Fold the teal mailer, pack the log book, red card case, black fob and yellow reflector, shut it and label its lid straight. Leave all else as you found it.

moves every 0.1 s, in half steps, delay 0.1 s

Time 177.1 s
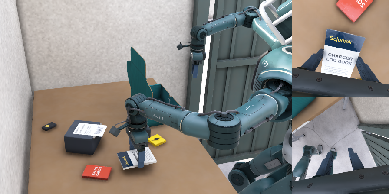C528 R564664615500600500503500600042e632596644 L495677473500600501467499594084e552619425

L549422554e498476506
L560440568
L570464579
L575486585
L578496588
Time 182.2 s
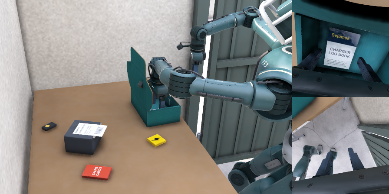C528 R564664615500600500503500600042e632596644 L515677560500600501468500595094e531613488

L518420466498504499500e503460461
L528444438498506499500
L536468416500510500500
L542486399500512500500
L544496394500512500500
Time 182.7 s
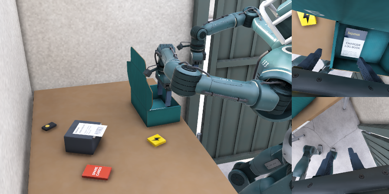C528 R564664615500600500503500600042e632596644 L523664543500600501475499597094e532607469

L544500391498510499500
L540500393498510499497e532506392
L521500396498512499497
L496502401498512499500
L464502405498512499500
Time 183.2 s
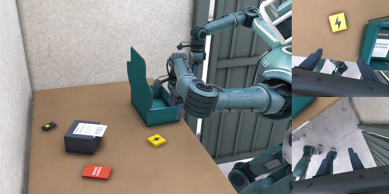C528 R564664615500600500503500600042e632596644 L531663518500600501484499599091e538609446

L439502411498512499500
L422500415497510500500
L414500421499510502500
L407500428499512502500e513502485
L401502434500512500500
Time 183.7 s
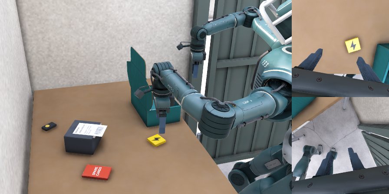C528 R564664615500600500503500600042e632596644 L513663495500600501494499600091e547615430

L398500441500512500500
L398500441499512502500
L397500443499512502500
L398500444499512502500
L398506444499512502500
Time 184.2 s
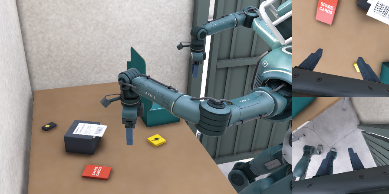C528 R564664615500600500503500600042e632596644 L486664478501600501505499600091e545614433

L401512444499510502500e467494556
L411524450499510502500
L422538459499510502500
L440558472
L460574482500504503500
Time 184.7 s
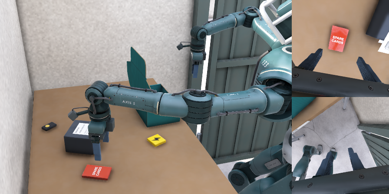C528 R564664615500600500503500600042e632596644 L462672464502600501515499599091e535617452

L479570493
L493554499
L497530503499500502500
hold
hold
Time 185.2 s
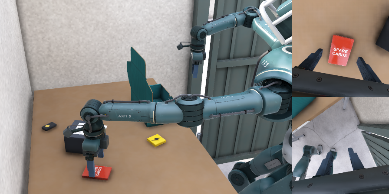C528 R564664615500600500503500600042e632596644 L459683463500600500516500599091e533623456

hold
L501514498
L501530498
L501534498
L500528500500500500496
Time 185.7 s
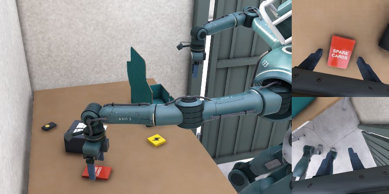C528 R564664615500600500503500600042e632596644 L459688462500600500516500599091e533625455

L500520500
L500514500500500500496
hold
L500502500500500500496
hold
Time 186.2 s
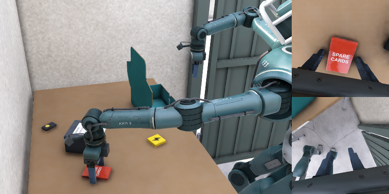C528 R564664615500600500503500600042e632596644 L459691462500600500516500599079e533627456

L500500500500500500496
hold
L500500500500500500496
hold
L500500500500498500496
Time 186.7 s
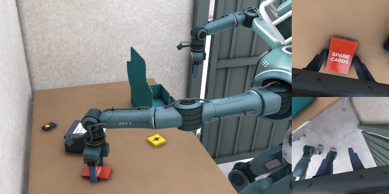C528 R564664615500600500503500600042e632596644 L459691462500600500516500599071e533627456

hold
L500500500500500500496
hold
L500500500500500500496
hold
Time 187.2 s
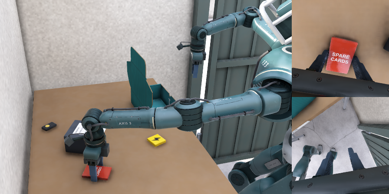C528 R564664615500600500503500600042e632596644 L459691462500600500515500599060e533627456

L500500500500500500496
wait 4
L500498500
L500490500
L502478501
L505452504e505470481
L512428507e510456472
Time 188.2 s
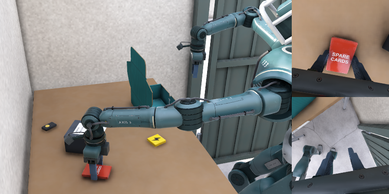C528 R564664615500600500503500600042e632596644 L459689462500600500515500599059e533626455

L528412516500498500500
L545408527500496500500
L563422537500492500500
L578442547501492498500
L590466554501492498500
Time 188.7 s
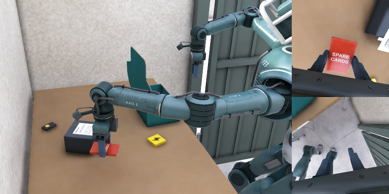C528 R564664615500600500503500600042e632596644 L471667469499600500511500599059e541614439

L599484559501490498500
L604496563501490498500e525500464
L604500563501490498500e519500474
L605502564500490497500e515500482
L605502564500490497500e508502491
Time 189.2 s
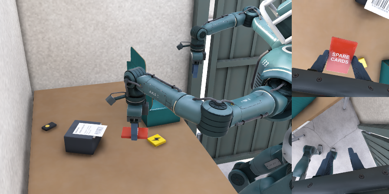C528 R564664615500600500503500600042e632596644 L495663484499600500504500600059e547614431

L604500563501490498500e504500495
L603500564501488498500e496494505
L593502572501488498500e485484521
L580502582501490498500e471484541
L562502595501490498500e459478565
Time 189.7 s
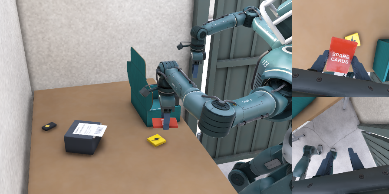C528 R564664615500600500503500600042e632596644 L524663503499600500493500600059e545612434

L546502608500490497500
L524500616501490498500
L507500617501490498500
L484500614501490498500
L467502613503490500500e478488609
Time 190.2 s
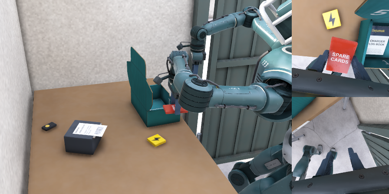C528 R564664615500600500503500600042e632596644 L531663532500600499483501599059e533607461

L454500610502490501500
L448500610502490501500
L446502609502492501500
L445502607502492501500
L447504604502490501500
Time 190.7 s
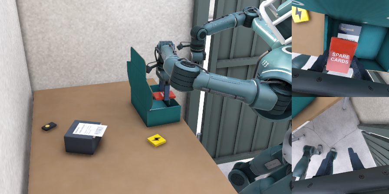C528 R564664615500600500503500600042e632596644 L518664561501600499474501597059e532607492

L451506594502490501500
L463508570502494501500
L475508546502496501500
L485504521
hold
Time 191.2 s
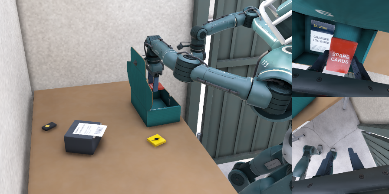C528 R564664615500600500503500600042e632596644 L509665581501600500468500595059e538612513

hold
hold
hold
hold
L495518503e504500508
L491542505e503516513
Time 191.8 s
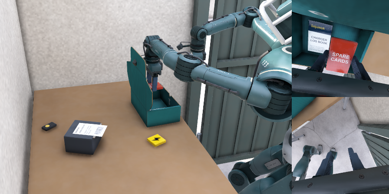C528 R564664615500600500503500600042e632596644 L508667581500600500468500595059e538611513

L491570505e500536513
L493590502e498548506
L497588500e499544504
L499572502
L500546503
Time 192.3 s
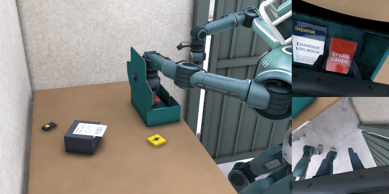C528 R564665615500600500503500600042e632597644 L506687582500600500468500595059e538622515

L502526501500500500510
hold
hold
hold
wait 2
R504492493501508506500 L500482500
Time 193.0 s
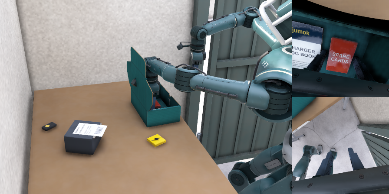C528 R564664615500600500503500600042e632597644 L507690582500600500468500595069e539624516

R507482482503516513500 L500458500
R513472469506530521500 L503428500
R517470457508540528500 L505408497
R521474453510544532500 L511406483499502502500e493444471
R520484454507544532500 L518420463e485444446
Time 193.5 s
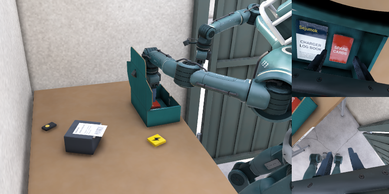C528 R566659609486599506524497597042e637592644 L507677582500600500468500595069e538617514

R515492463505536525500 L526446434500504503500e473454413
R509498476503524515500 L536470410500506503503e470468392
R505500488 L543488395497508503500e477478377
R503500497499504502500 L544496391497508503500e486486382
L542500389499508504500e495494384
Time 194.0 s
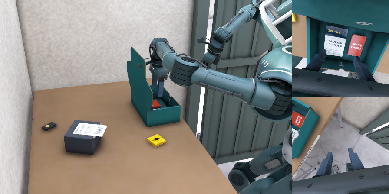C528 R570657600471594517549500587042e638586642 L517663560496600500473499596072e532605484

R500500500500500500500 L543500388500508503500e504494382
L545500386499508502500
L543502388497508503503
L536502390497508503500
L526502390497508503504
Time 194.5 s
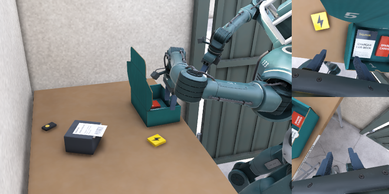C528 R570657600470594517549500587042e638586642 L529663531492600500481498598072e536606453

L504502389497508503500
L478502391499508504506
L457500392499508504500
L446500393497508503500
L440500393497508503500
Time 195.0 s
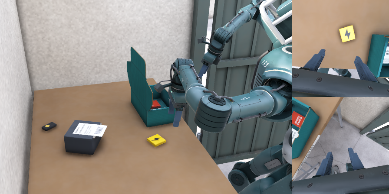C528 R570657600470594517549500587042e638586642 L525663501489599501488498599078e550615427

L439500395499506504500
L439498395499506504500
L440500393499508504503
L440500393498508506500
L440500396498508506500
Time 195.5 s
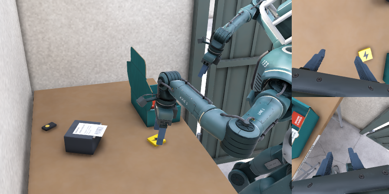C528 R570657601470594517549500587042e638586642 L509663473485599501495498600081e564622414

L440500396497508503500
L440498396499508504503
L440498396498508506500
L442500395498508506500
L440500396499508504500
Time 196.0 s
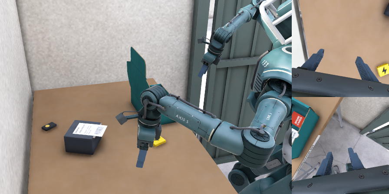C528 R570657600470594517549500587042e638586642 L494663445482598502503499600084e569624411

L440500396499508504500
L438498397498508506500
L439498398498508506503
L443500403499508504500
Re502500501 L446500411499508504500e454478534
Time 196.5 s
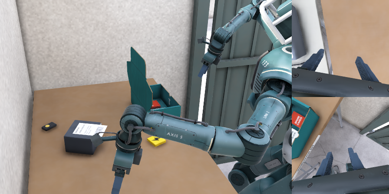C528 R570657600470594517549500587042e638586642 L480663419479598503509499600087e565622414

L458500434499506504500e461476535
L470494457
L485498480497500503500
hold
hold
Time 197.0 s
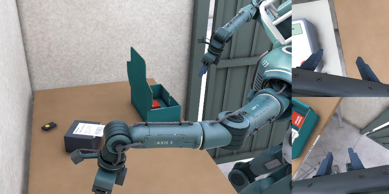C528 R570657601470594517550500587042e638586642 L470663403476597504513499599087e555618421

hold
hold
hold
R497498500
hold
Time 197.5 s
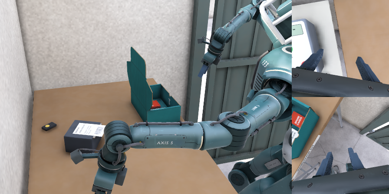C528 R570657601470594517550500587042e638586642 L470663403476597503513500599087e555618421

hold
hold
R500496500 L498496499
R500484500e500478497 L498484499e497482503
R500466500e500460497 L499466502e499464502
R501452498e500452497 L500452503e500454500
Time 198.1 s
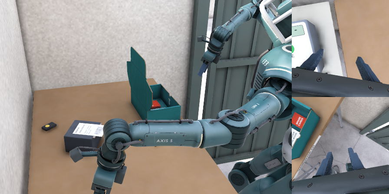C528 R569654601470594517549500587042e638584641 L470661403476597503513500599087e555616421

R501448498e501454498 L500448500e499454502
R500450500e501456498 L500450500e499456502
R499456502e500460500 L501456498e499458502
R499460502e500460500 L500460500e500460500
R500470500e494462501 L500470500e501462498
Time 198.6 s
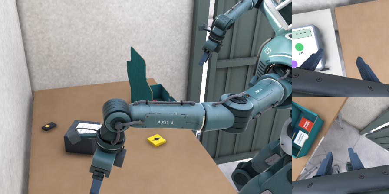C528 R570640601471594517550500587042e639570641 L470647403476597503513500599087e555602422

Re494476501 L500486500e501476498
hold
R500500500
hold
hold
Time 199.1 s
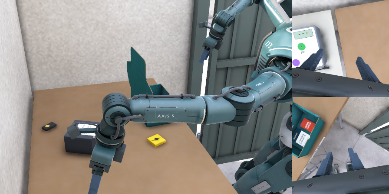C528 R570638600471594517549500587042e638567641 L470645403476597503513500599087e555599421

hold
B505500493
B513501481
B523502465
B532503452
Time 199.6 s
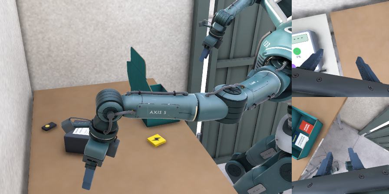C528 R570638606471594519554500584042e640567644 L460645415476597505519500598087e545599429

B540503441
B545503433
B548503428
B549503427
B547502429
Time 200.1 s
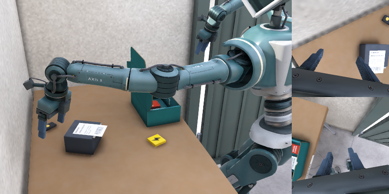C528 R571638635477594525573500568042e649567653 L418645476478597510542500591087e504599468

B542502435
B536502445
L503498497 B529502456
B520502469
B510501484
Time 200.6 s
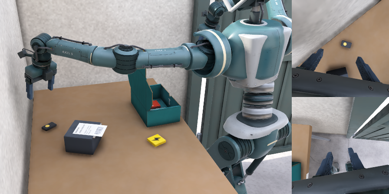C528 R578638655482594528584500554042e657567658 L398645527480597514558500581087e483599501

hold
hold
hold
hold
hold
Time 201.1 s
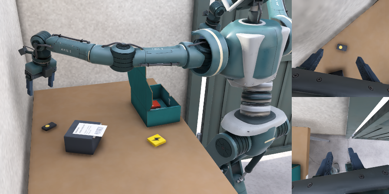C528 R579638656482594529585500552042e659567659 L397645531480597514559500581087e480599506

hold
L500502500
L500514503
L500532503
L502558504
L504580508500502500500
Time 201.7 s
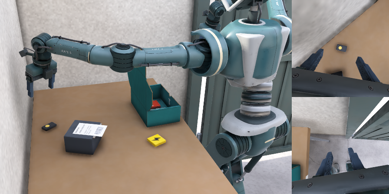C528 R579638656482594529585500552042e659567659 L397650532480597514559500581087e480601505

L504596511
L504602511500502500500
L504598511500504500500
L504588508
L502566507
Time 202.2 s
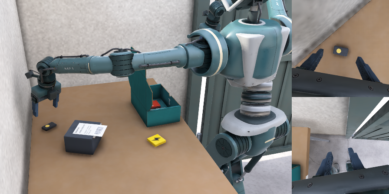C528 R579638656482594529585500552042e659567659 L398675534481597514561500579087e479607508

L502542504
L500518503
hold
L500500500
hold
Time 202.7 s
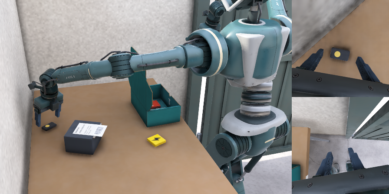C528 R579638656482594529585500552042e659567659 L398683535480597515561500579087e479609510

hold
hold
hold
L501500498
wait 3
L503516500
L504532498501500498500
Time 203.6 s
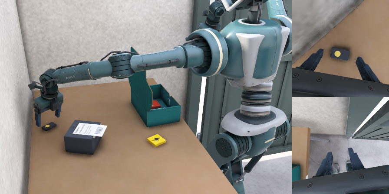C528 R579638656482594529585500552042e659567659 L398684535480597515561500579087e479609510

L504534498
L502530501500500500496
L500520500
L500512500500500500496
L500506500
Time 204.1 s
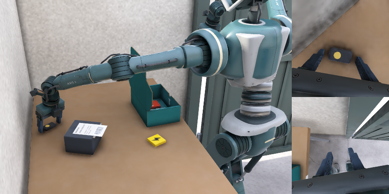C528 R579638656482594529585500552042e659567659 L399691535481597515561500579080e478612512

L500502500500500500496e498494506
hold
L500502500500500500496
hold
L500502500500500500496
